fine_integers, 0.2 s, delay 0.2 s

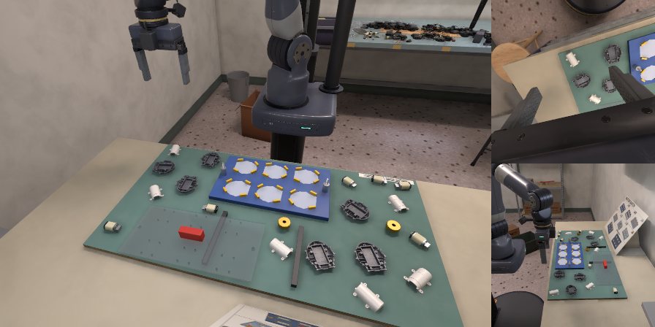R 365 -270 231, 0 0 -100, 0 100 0, 100. Base. Camera 938 105 476, -74 -22 -63, -27 96 -3
36493,-27021,23140,-14,-31392,53,10045,0,0,0

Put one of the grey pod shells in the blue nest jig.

37628,-23843,16434,-15,-31393,49,7000,6,-4,5
